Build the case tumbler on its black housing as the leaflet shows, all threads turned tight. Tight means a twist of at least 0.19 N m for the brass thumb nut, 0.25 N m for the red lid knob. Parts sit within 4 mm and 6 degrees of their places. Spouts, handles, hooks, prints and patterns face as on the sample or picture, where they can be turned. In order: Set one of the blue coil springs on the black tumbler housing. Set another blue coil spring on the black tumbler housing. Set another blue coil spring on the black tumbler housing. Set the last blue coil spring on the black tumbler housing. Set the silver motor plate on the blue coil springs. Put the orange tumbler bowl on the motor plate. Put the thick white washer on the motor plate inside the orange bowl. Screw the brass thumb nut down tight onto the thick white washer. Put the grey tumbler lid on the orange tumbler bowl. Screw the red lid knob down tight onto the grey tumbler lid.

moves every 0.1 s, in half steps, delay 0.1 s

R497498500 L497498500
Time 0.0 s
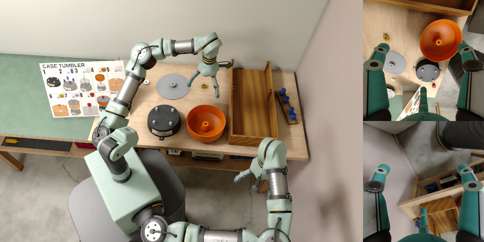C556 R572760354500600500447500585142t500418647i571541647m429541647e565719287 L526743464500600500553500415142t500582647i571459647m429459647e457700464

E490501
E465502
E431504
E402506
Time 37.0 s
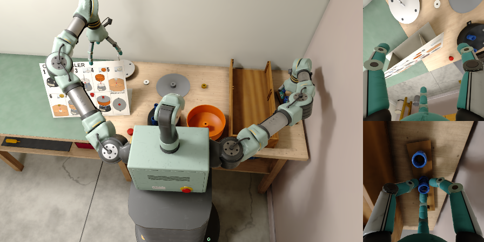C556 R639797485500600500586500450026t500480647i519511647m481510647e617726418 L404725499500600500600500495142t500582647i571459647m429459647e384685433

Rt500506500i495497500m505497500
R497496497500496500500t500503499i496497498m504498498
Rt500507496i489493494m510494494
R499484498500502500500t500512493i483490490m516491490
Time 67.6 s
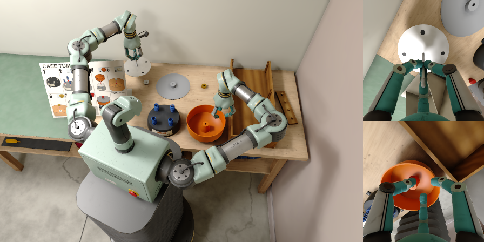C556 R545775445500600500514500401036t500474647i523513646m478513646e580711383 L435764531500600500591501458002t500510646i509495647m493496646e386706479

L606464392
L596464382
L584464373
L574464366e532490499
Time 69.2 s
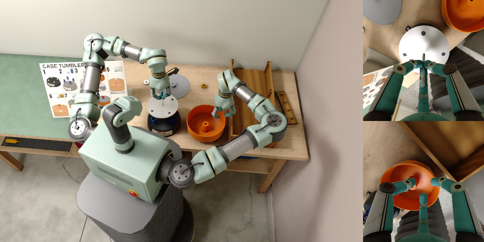C556 R545775445500600500514500401036t500474647i523513646m478513646e580711384 L473754455500600501591501458002t500510646i508495647m493496646e407699478

L498498497e498502501
hold
hold
Li486510490
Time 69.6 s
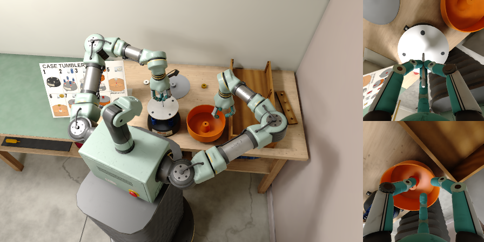C556 R545775445500600500514500401036t500474647i523513646m478513646e580711384 L473756454500600500591500458002t500510646i508495647m493496646e407700478

hold
hold
hold
L494492499m511507493
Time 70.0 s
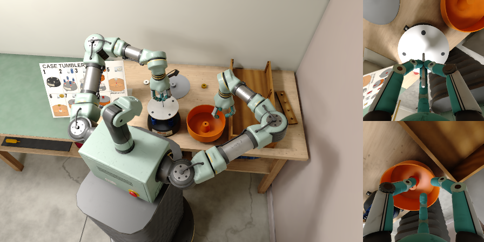C556 R545775445500600500514500401036t500474647i523513646m478513646e580711384 L473756454500600500591500458002t500510646i509496647m493496646e407700478

R496496498 L496494501
L496494501
hold
hold
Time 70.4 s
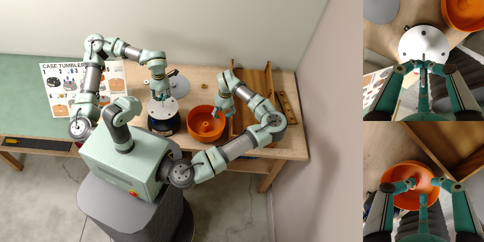C556 R545775445500600500514500401036t500474647i523513646m478513646e580711384 L473756455500600500591500458002t500510646i509496647m493496646e407700478

L498492497
hold
L496494495500496500500
L495502494500488500500
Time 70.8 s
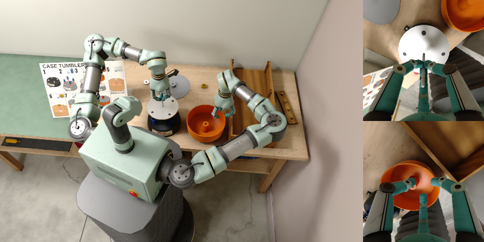C556 R545775445500600500514500401036t500474647i523513646m478513646e580711384 L473756455500600500591500458002t500510646i509496647m493496646e407700478

L495508494500484500500
L496514495
L498516497
L498524497
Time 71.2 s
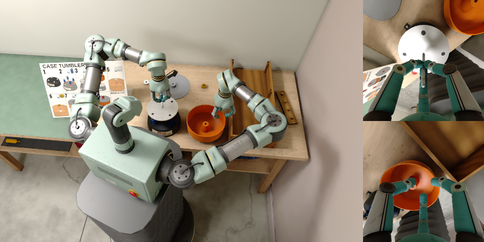C556 R545775445500600500514500401036t500474647i523513646m478513646e580711384 L472758454500600500593500464002t500510646i508496647m493496646e407702479

L498530497
L498534497
L499530498
L499522498
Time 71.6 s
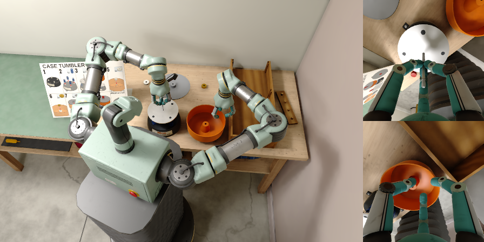C556 R545775445500600500514500401036t500474647i523513646m478513646e580711384 L472764454500600500594500465002t500510646i509496647m493496646e407706480

L499512498
hold
hold
hold
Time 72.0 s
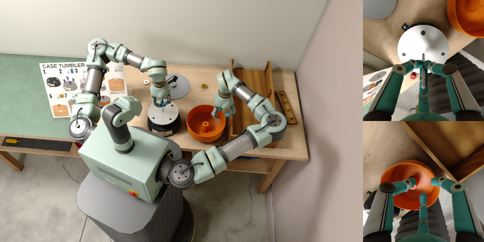C556 R545775445500600500514500401036t500474647i523513646m478513646e580711384 L473767454501600500594500465002t500509646i508496647m493496646e407708480

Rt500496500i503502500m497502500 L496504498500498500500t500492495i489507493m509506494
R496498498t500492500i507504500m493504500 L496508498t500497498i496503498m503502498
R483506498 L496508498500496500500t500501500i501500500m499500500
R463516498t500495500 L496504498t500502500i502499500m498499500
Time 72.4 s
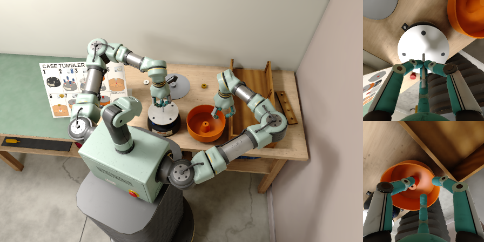C556 R545775445500600500514500401045t500469647i527515646m474515646e580711384 L473767454501600501594499466003t500510646i509496647m492496646e407708480

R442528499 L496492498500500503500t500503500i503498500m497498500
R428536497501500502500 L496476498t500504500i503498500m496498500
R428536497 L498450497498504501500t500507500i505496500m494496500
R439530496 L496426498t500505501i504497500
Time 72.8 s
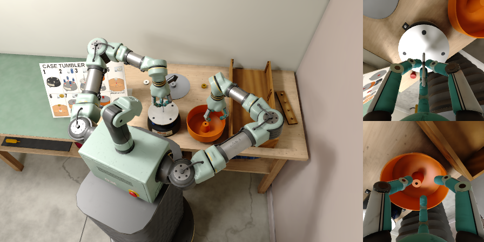C556 R535780445500600500514500401052t500466647i530517646m471517646e578714388 L472765454500600500594500466010t500514646i512494647m489494646e408707480

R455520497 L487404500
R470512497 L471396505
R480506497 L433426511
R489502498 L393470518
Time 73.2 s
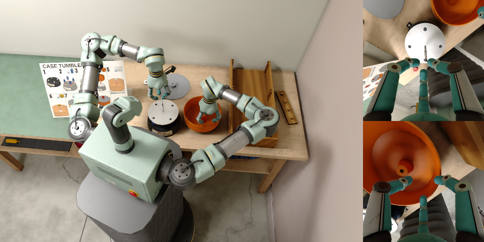C556 R528784444500600500514500401052t500466647i530517646m471517646e576717393 L470749455500600500594500465019t500518647i515491647m485491646e405698477

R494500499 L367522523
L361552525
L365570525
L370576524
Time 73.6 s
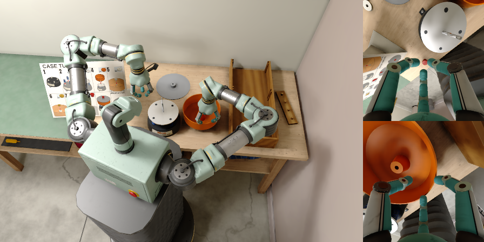C556 R527785444500600500514500401052t500466647i530517646m471517646e576718394 L448753459500600500594499465019t500518647i515491647m485491646e383699476

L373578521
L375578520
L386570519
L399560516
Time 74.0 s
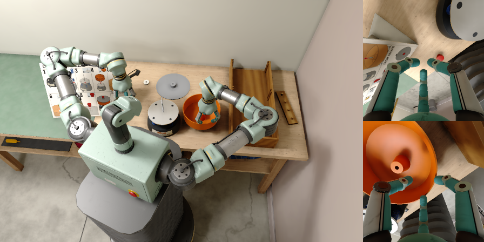C556 R527785444500600500514500401052t500466647i530517646m471517646e576718394 L426767463500600500594499465019t500518647i515491647m485491646e358710470

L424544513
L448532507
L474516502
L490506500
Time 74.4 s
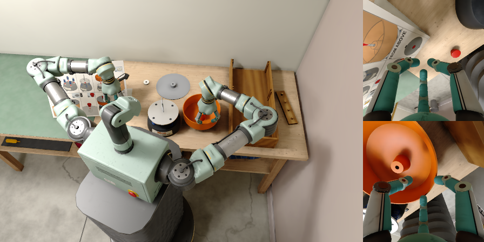C556 R527785444500600500514500401052t500466647i530517646m471517646e576718394 L412775466500600500594500465019t500518647i515491647m485491646e343718462

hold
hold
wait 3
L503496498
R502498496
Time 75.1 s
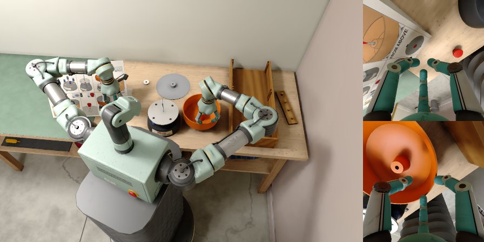C556 R527785444500600500514500401052t500466647i530517646m471517646e576718394 L412776466500600500594500465019t500518647i515491647m485491646e342719461

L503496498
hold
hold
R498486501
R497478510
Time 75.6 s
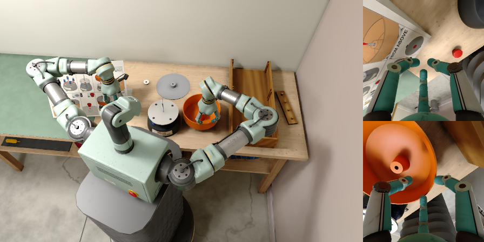C556 R527785444500600500514500401052t500466647i530517646m471517646e576718394 L412776466500600500594500465019t500518647i515491647m485491646e342719461

R491474532
R486482551
R482494569
R480506573
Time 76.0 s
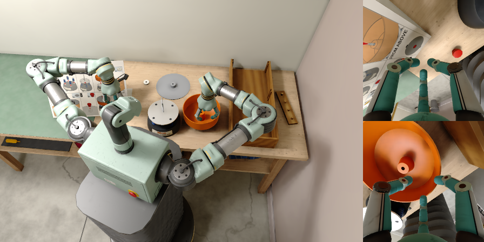C556 R526781449500600500514500401052t500466647i530517646m471517646e573716397 L412776466500600500594500465019t500518647i515491647m485491646e342719461

R482516562
R487518545
R494514525
R497508510
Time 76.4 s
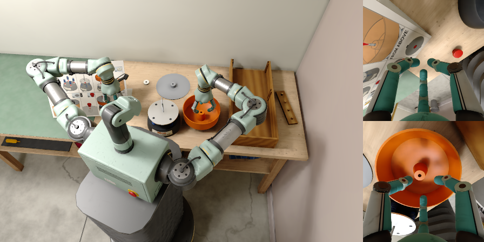C556 R522784461500600500514500401052t500466647i530517646m471517646e567717406 L412776466500600500594500465019t500518647i515491647m485491646e342719461

R500502500
hold
hold
R500510500t500503500i497499500m502499500
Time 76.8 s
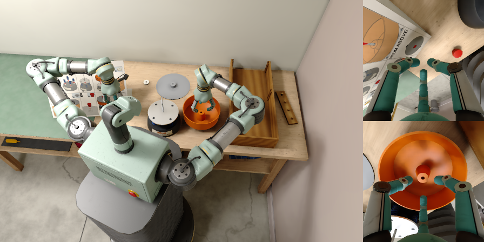C556 R522785462500600500514500401052t500466647i530517646m471517646e566718407 L412776466500600500594500465019t500518647i515491647m485491646e342719461

R498524501t500504499i496498499m504498499
R498544501t500503500i498499500m502499500
R500554500t500504499i496498499m504498499
R500556497t500499500i501501500m499501500
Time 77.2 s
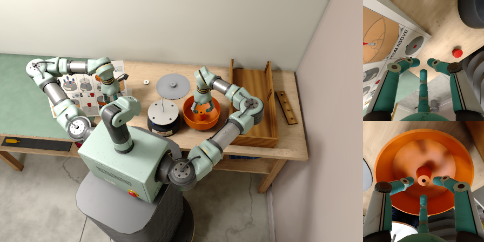C556 R522790463500600500514500401046t500469646i527515646m473515646e565720408 L412776466500600500594500465019t500518647i515491647m485491646e342719461

R500548497t500499501i500500501m500500501
R500534497500500500500t500499501
R500518497
R500508497
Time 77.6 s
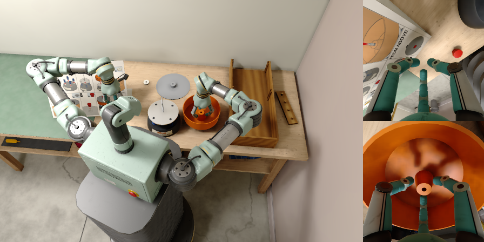C556 R522798463500600500514500401046t500469647i527516647m473516647e565726408 L412776466500600500594500465019t500518647i515491647m485491646e342719461

hold
hold
hold
R502496496500498500500t500505500i496498500m504498500 L493496498
Rt500506500i495497500m505497500 L480494497
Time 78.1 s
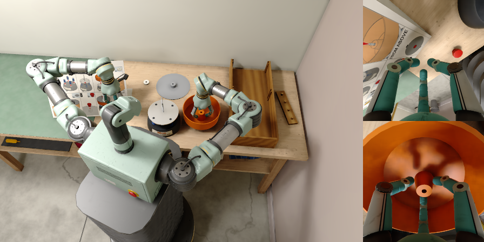C556 R522799463500600500514500401045t500469647i527515647m473515647e565727409 L412776466500600500594500465019t500518647i515491647m485491646e342719461

R502496496500496500500t500506500i495497500m505497500 L462492499
R500498497t500506500i495497500m505497500 L448492502
R500498497500496500500t500506500i495497500m501500500 L451492502
Rt500501499i498499499m500500499 L466494501501500502500
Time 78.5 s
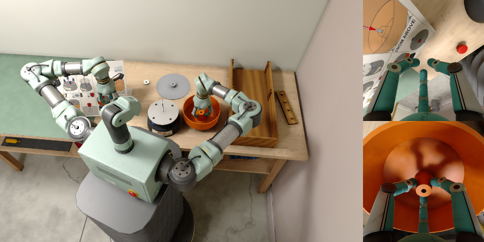C556 R522799463500600500516500401034t500476647i522512647m477513647e565727408 L405775466500600500594500465019t500518647i515491647m485491646e337720457

R500498497500496500500t500508496i489494495m512493495 L484496499
Rt500515493i481489490m521488490 L496496498
R500498497500496500500t500514494i483490491m519489491
R500496497t500515494i481489490m520489490
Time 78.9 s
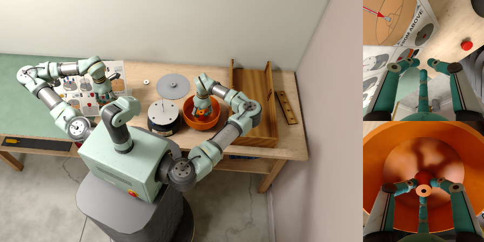C556 R522799463500600500518500402030t500478646i520512647m479512646e565727409 L402775467500600500594500465019t500518647i515491647m485491646e334721453

R502484499500502500500t500515493
R502470499500510500500t500516493i480488489m522489489
R502446499t500518492i478486487m524488487
R500424497t500520490i475485484m526486485
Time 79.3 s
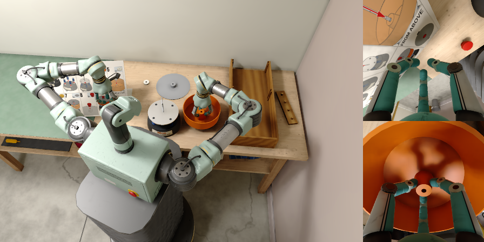C556 R522797463500600499516499401030t500478646i520511646m479512646e565726409 L402775467499600500594501465019t500518647i515491647m485491646e334721453

R499396496t500521489i473485483m527485484
R499380496
R500364497
R500356497
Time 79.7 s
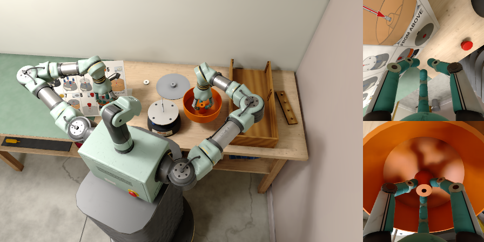C556 R522780463500600500515500401029t500479646i520511646m480512646e565716407 L402775467499600500594501465019t500518647i515491647m485491646e333721453

R496350495
R490352493
R465362481
R438378472
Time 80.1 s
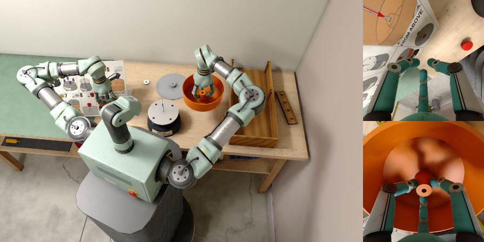C556 R521755463500600500515500401029t500479646i520511646m480512646e562701405 L402775467499600500594501465019t500518647i515491647m485491646e334721453

R407406460
R384434457
R369460459500502500500
R363476469
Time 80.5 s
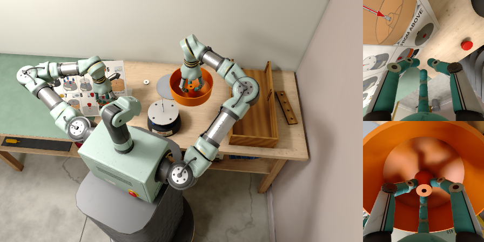C556 R504740457500600500515500401029t500479646i520511646m480512646e555689406 L402775467499600500594501465019t500518647i515491647m485491646e334721453

R371488480
R384492490
R408498497
R429500499
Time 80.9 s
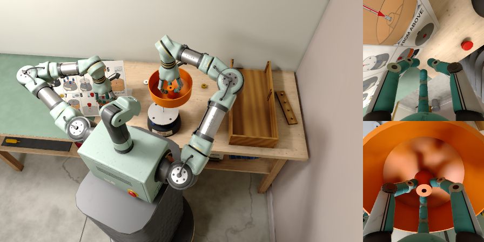C556 R482739454500600500514500401029t500479646i520511646m480512646e542687414 L402775467499600500594501465019t500518647i515491647m485491646e334721453

R452502499
R469502499
R483502498
hold
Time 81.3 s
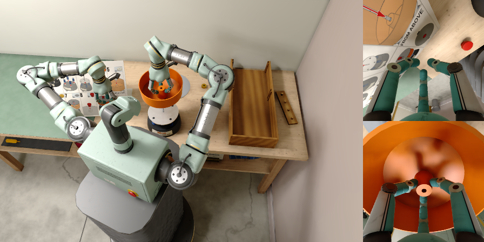C556 R473740454500600500514500401029t500479646i520511646m480512646e534687418 L402775467499600500594501465019t500518647i515491647m485491646e334721453

R499498496
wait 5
Rt500520490m526486485
hold
hold
R502502496
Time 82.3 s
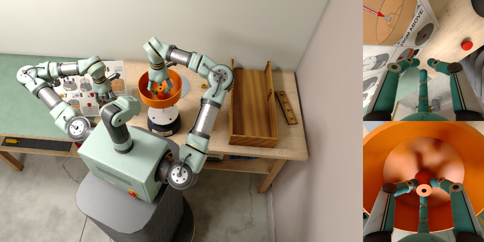C556 R473741454500600500514500401029t500479646i520511646m480512646e533687419 L402775467499600500594501465019t500518647i515491647m485491646e334721453

R500512497503500500500
R500520497
R500522497
R500528497
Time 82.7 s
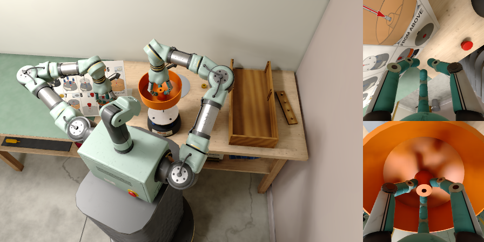C556 R473744454500600501514501401029t500479646i520511646m480512646e534689419 L402775467499600500594501465019t500518647i515491647m485491646e334721453

R500536497
R500552497
R500566497
R502586496e508568524
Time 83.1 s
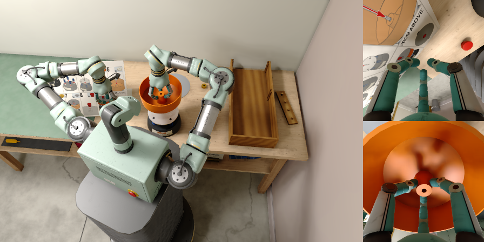C556 R473752455500600501514501401029t500479646i520511646m480512646e535693421 L402775467499600500594501465019t500518647i515491647m485491646e334721453

R502598496
R500590497
R500568497i472486482
R500540497
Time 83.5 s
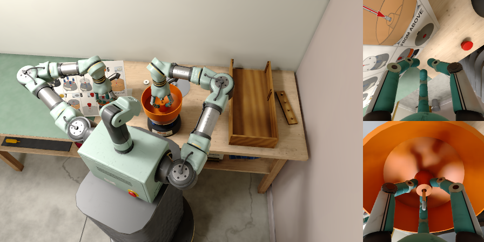C556 R473768455500600500514500401029t500479646i520511646m480512646e537705425 L402775467499600500594501465019t500518647i515491647m485491646e334721453

R502522496
hold
R502500496
hold
